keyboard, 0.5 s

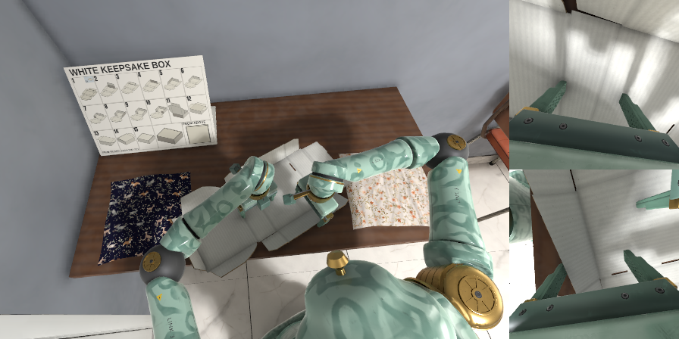R 148 721 280, -3 100 3, -51 -4 86, 101. L -10 749 300, -1 100 2, 85 0 53, 96. Base. Camera 764, -2 87 50, 100 2 0

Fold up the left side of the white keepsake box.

R> a2 r6 w4 x1
